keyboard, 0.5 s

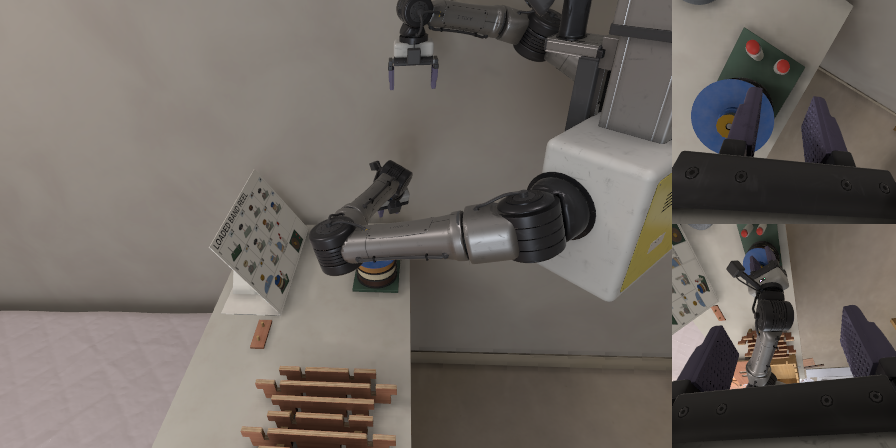R 150 413 1151, -5 100 -4, 99 5 -10, 94. L 64 768 1110, -10 88 47, 98 0 22, 39. Base. Camera 987, -7 59 81, 99 12 0

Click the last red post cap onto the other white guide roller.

esc
